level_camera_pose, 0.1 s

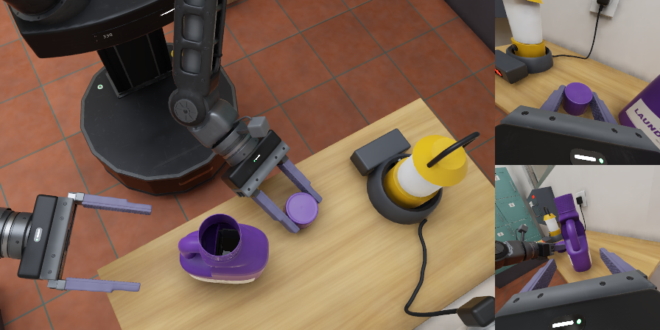R -144 585 100, 97 25 -5, -6 3 -100, 100. L 115 662 175, 70 44 -56, -63 0 -78, 57. Camera 687, 3 93 37, 100 -3 0
R464646275597525495494503400100 L529666294570544444437500422057

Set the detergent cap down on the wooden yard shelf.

L528666294570544444437500422076
